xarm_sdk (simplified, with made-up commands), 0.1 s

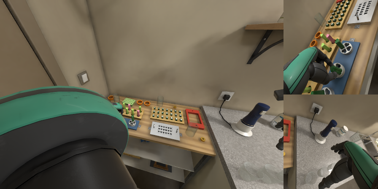R 562 -92 300, 0 0 -100, 100 0 0, 96, tips 15 -12 123, 21 106 124, 4 106 125, -13 107 122, -28 104 102. L 232 552 82, -2 -1 -100, -100 4 2, 6, tips 15 -30 125, 16 -59 126, 7 -44 67, -10 -41 59, -22 -41 54. Base. Head 51 34. Camera 59 69 612, 52 64 -57, 78 -63 -1
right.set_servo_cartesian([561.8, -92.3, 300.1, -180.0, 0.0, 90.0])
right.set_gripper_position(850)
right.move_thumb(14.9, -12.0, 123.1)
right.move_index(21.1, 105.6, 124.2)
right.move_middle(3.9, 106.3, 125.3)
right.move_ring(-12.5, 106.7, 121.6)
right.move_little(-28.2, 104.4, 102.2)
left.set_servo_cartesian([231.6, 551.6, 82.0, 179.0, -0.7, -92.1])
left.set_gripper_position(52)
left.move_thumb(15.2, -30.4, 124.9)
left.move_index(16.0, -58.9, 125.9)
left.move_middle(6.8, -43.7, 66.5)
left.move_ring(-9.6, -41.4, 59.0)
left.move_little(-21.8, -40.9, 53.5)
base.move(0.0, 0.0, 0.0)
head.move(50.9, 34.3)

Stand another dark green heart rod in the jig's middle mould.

right.set_servo_cartesian([561.8, -92.5, 300.1, -180.0, 0.0, 90.0])
left.set_servo_cartesian([231.5, 551.5, 82.4, 179.0, -0.7, -92.1])
left.set_gripper_position(0)
left.move_thumb(16.2, -37.0, 123.6)
left.move_index(16.5, -52.8, 124.3)
left.move_middle(6.7, -43.6, 67.1)
left.move_ring(-10.1, -41.4, 59.5)
left.move_little(-21.1, -40.4, 54.3)
head.move(50.8, 34.4)
